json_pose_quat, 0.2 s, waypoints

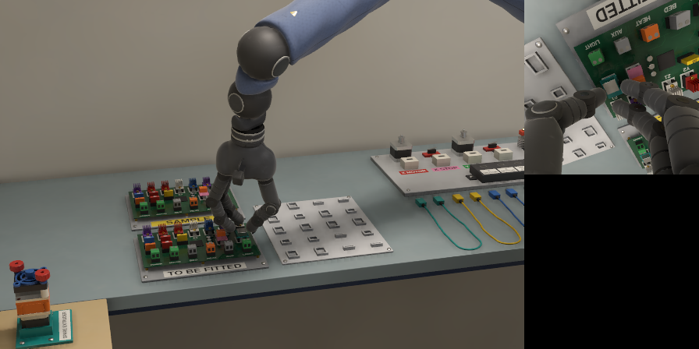R 821 -21 47, 13 -9 -99, 95 30 10, 12, tips 0 -18 176, 15 21 177, -15 12 177. Base. Camera 6 1234 774, 48 -79 -39, -85 -52 -1
{"arm": {"position": [0.821, -0.021, 0.047], "rotation": [0.082, 0.590, 0.803, 0.002], "gripper": 0.012, "thumb": [0.000, -0.018, 0.176], "index": [0.015, 0.021, 0.177], "middle": [-0.015, 0.012, 0.177]}, "base": [0.000, 0.000, 0.000]}

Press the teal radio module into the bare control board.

{"arm": {"gripper": 0.015, "thumb": [0.000, -0.019, 0.176], "index": [0.015, 0.019, 0.177], "middle": [-0.015, 0.017, 0.177]}}
